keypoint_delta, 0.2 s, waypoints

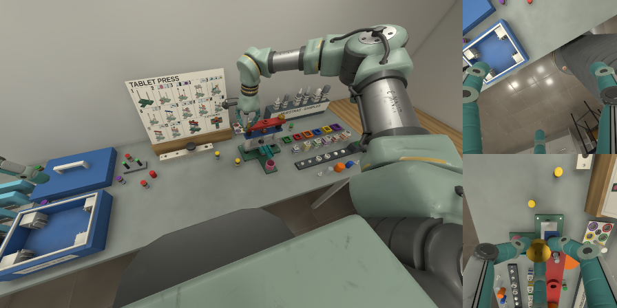R 63 435 507, 0 100 0, 20 0 98, 26, tips 0 -22 146, 18 10 146, -18 11 146. L -407 231 108, 0 100 0, 95 0 31, 142, tips 0 82 147, 71 -41 147, -71 -41 147. Base. Camera 682, 0 78 63, 100 0 0

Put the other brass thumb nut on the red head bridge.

R516489532511501514490501487t500514494i483489491m517490491 L500500500500500500500500500 B500500500
